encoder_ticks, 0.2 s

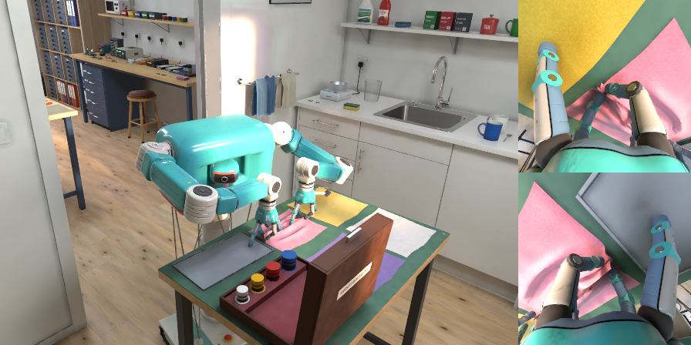R joints 86 17 -79 105 -98 86 94, 314 30 10, -1 -1 -100, -98 -20 1, 3, tips 0 -9 120, 80 0 120, 0 7 119, -77 0 121. L joints 34 53 -36 143 -110 113 91, 279 242 11, 0 0 -100, 98 20 0, 3, tips 0 10 121, 81 0 120, 0 -7 120, -76 0 122. Torso joints 360. Base. Camera 1352 -756 847, -74 53 -41, 58 82 2
3027,2241,1145,3247,931,3023,3116,3,0,-9,120,80,0,120,0,7,119,-77,0,121,2434,2647,1643,3680,796,3330,3079,3,0,10,121,81,0,120,0,-7,120,-76,0,122,360,0,0,2048

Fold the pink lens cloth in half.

3028,2243,1147,3252,929,3021,3119,1,0,-7,119,77,0,121,0,3,117,-75,0,122,2438,2646,1645,3681,805,3333,3083,0,0,5,119,81,0,120,0,-2,118,-76,0,122,360,0,0,2048
